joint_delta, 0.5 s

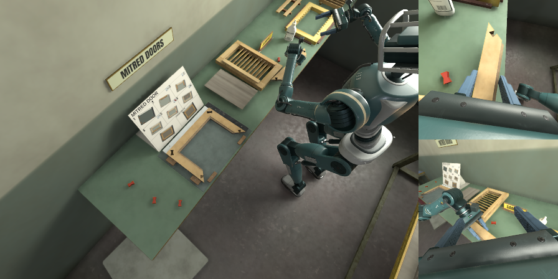R joints 34 51 -12 117 -90 62 -22, 495 -184 262, 53 76 -38, 83 -54 8, 110. L joints 45 2 -43 85 -128 85 -28, 493 -92 57, 10 -57 -82, -98 -17 0, 48. Torso joints 277. Base. Camera -43 976 1131, 35 -27 -90, -59 -80 1

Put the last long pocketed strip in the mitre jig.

R500499499500499499500460 L507500507517497520527490 B500500500
